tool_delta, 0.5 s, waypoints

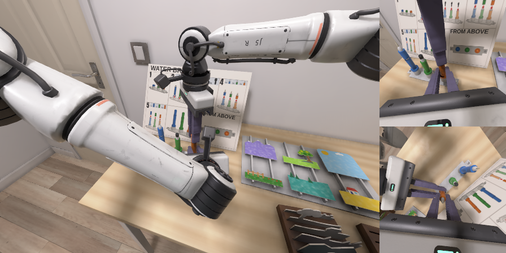R 14 302 336, 0 100 0, -32 0 95, 19. L 15 360 329, -8 54 84, 100 0 9, 18. Base. Head -12 38. Camera 1270, 0 62 79, 100 0 0

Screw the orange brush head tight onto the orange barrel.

R500500504500500637494 L500500500500500500496
